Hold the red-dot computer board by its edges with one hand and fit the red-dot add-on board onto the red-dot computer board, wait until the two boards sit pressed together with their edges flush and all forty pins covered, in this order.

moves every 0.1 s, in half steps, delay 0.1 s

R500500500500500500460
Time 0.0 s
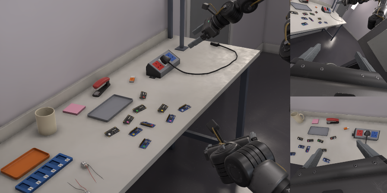C528 R544670708428564527523485596110e640585672 L556670506519534592593464494110e592662403

R496518495496502498460
R492548488488506495460
R486582483481510490460
R482608479477514488463
R478622474473518487500
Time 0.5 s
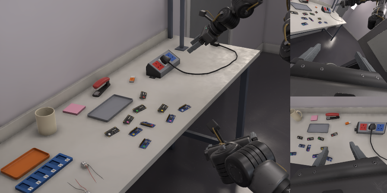C528 R542681705432569524527493596062e636589675 L556670506519534592593464494110e592662403

R477630470468518485500 L500500500
R470626460470518484500
R460614445471516482500
R447588424474512480500
R436558405479508476500
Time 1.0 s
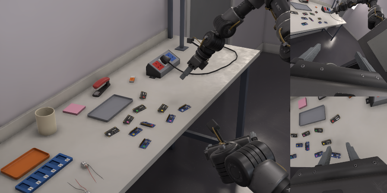C528 R534712695445583514541513590046e618607684 L556670506519534592593464494110e592662403

R427538394485506476500
R422528393489506478500
R422524395493504480500
R420520400500502482500
R426516408507500486500e393668450
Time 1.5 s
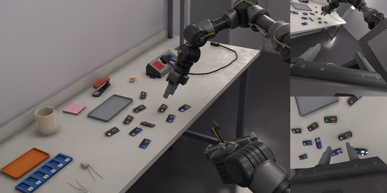C528 R515721669462592506548514586046e598633686 L556670506519534592593464494110e592662403

R433512420511498488500e391616436
R438508429512496489500e395554435
R441512435511496491500e402516437
R442520442510498494500e413500440 L502500499
R454532466509500495500e438500453
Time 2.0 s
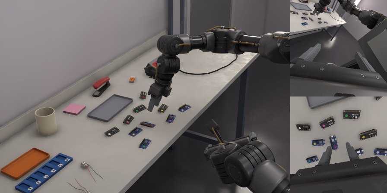C528 R499725650471595512548503588046e573658672 L556670506519534592593464494110e592662403

R471542488e468506472
R486534502e489502491
R497518503e496494498
hold
hold
